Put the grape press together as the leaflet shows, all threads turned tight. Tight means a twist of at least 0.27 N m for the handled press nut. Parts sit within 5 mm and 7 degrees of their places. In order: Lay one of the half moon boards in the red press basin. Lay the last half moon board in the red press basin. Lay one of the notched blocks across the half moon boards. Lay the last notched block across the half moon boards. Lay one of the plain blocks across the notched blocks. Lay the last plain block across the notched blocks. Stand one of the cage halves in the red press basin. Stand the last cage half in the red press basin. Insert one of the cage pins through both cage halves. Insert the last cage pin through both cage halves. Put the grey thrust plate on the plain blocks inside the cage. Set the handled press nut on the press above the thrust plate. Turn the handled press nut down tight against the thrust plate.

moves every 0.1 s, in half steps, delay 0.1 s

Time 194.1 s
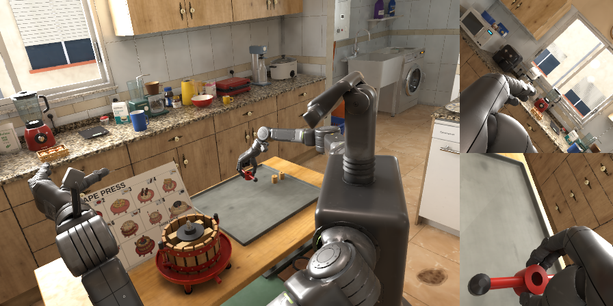C524 R505681593500600500400500505026t515524624i524566625m507565625r491540558l479541553e587622545 L416565398501498600599516500096t515512623i521394624m504394625r487393622l472396602e471641329

R458450400499484503500e513480502
R460452400498484501500r500502499l500501499e504488501
R460454400500484500500e496492501
R460454400500484500500
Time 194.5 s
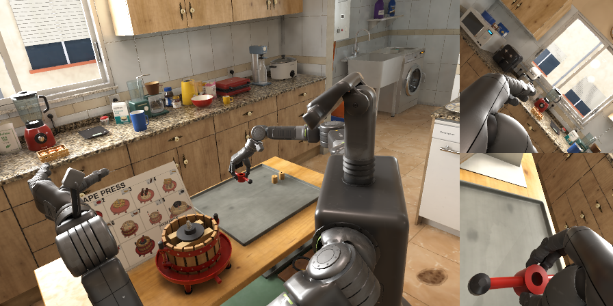C524 R497671573500600501400500494026t515524624i524566625m506565625r490541557l478541551e591618545 L416565398501499600599516500096t515512623i521394624m504394625r487393622l472396602e471641329

R459456398500484500500
R458456400498484501500
R459460398498484501500
R460460400500484500500
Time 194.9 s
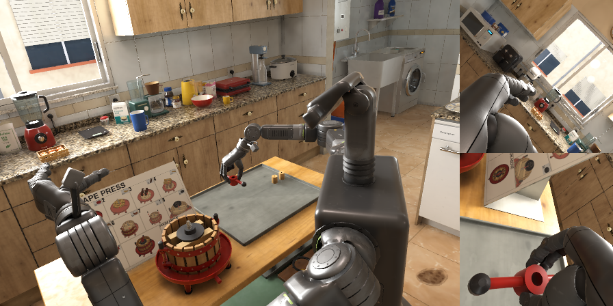C524 R488663553500600501401500483026t515524624i524566625m506565625r490542556l478542551e588618545 L416565398501498600599516500096t515512623i521394624m504394625r487393622l472396602e471641329

R459460398500484500500
R459460398500484500500e447498500
R458464396500484500500e440494498
R459466398500484500500
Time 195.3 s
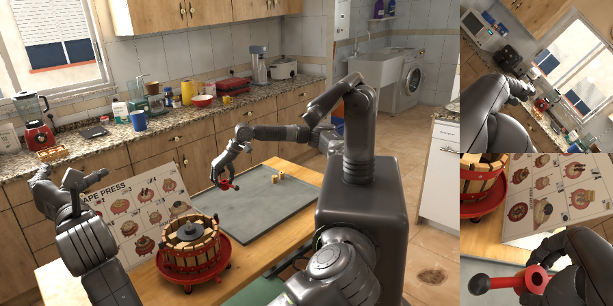C524 R480656532500600501404500472026t515525624i524566625m506565625r490542556l478542551e579618545 L416565398501498600599516500096t515512623i521394624m504394625r487393622l472396602e471641329

R458468396498482501500
R458468396498482501500
R458468396500484500500
R459468398500484500500
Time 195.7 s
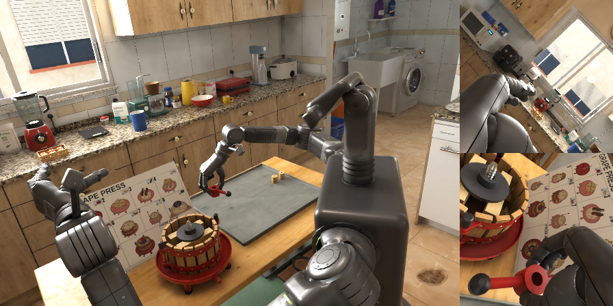C524 R471650511500600500408500460026t515525624i524566625m506565625r490542556l478542551e565618544 L416565398501498600599516500096t515512623i521394624m504394625r487393622l472396602e471641329

R458468396500484500500e418490474
R458468396500484500500e416486469
R459468398500484500500e417484464
R463472403501484502500i497485496r500501499e423486462
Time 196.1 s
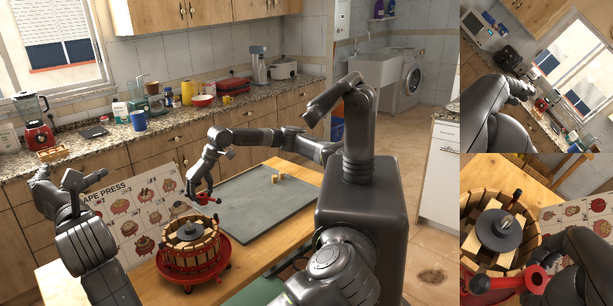C524 R462644490501600501413501450026t515525624i524566625m506565625r490542556l478542551e548616538 L416565398501498600599516500096t515512623i521394624m504394625r487393622l472396602e471640329

R467478414499486503500e433488462
R472488429498488501500
R479494448498492501500
R487500464500494500500
